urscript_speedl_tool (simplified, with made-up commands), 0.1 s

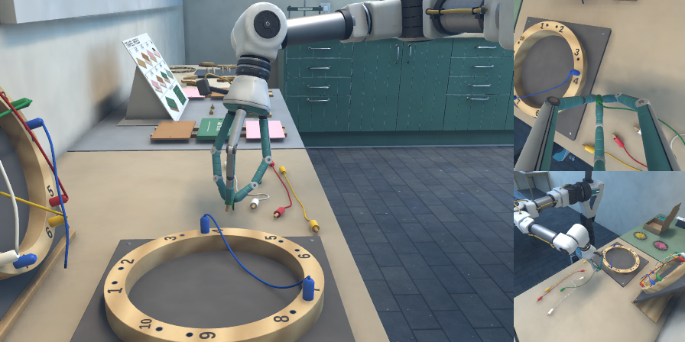R -45 316 800, -17 92 -35, 16 38 91, 8, tips 0 -12 198, 9 7 198, -7 5 198. Base. Camera 1145, 0 32 95, 100 0 0

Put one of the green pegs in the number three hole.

speedl(in_tool([0.095, -0.085, -0.083, -0.37, 1.20, 0.23]), a=5)
rq_move(255)
set_thumb([0.000, 0.000, 0.000])
set_index([0.006, -0.010, -0.003])
set_middle([0.000, 0.000, 0.000])
set_base([0.000, 0.000, 0.00])
